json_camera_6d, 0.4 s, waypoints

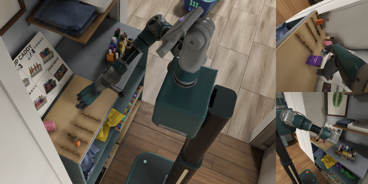R -274 43 1436, -56 17 81, -50 71 -49, 54, tips 15 12 124, 24 81 125, 7 82 125, -10 40 66, -21 39 59. Base. Camera 1321, 6 -54 -84
{"arm": {"position": [-0.274, 0.043, 1.436], "rotation": [0.658, 0.685, 0.314, -0.503, 0.710, -0.494], "gripper": 0.054, "thumb": [0.015, 0.012, 0.124], "index": [0.024, 0.081, 0.125], "middle": [0.007, 0.082, 0.125], "ring": [-0.010, 0.040, 0.066], "little": [-0.021, 0.039, 0.059]}, "base": [0.000, 0.000, 0.000]}

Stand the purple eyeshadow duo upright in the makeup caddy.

{"arm": {"position": [-0.275, 0.050, 1.448], "rotation": [0.657, 0.685, 0.315, -0.502, 0.709, -0.495], "gripper": 0.054, "thumb": [0.015, 0.012, 0.124], "index": [0.024, 0.081, 0.125], "middle": [0.006, 0.082, 0.125], "ring": [-0.010, 0.040, 0.065], "little": [-0.021, 0.039, 0.059]}, "base": [0.000, 0.000, 0.000]}
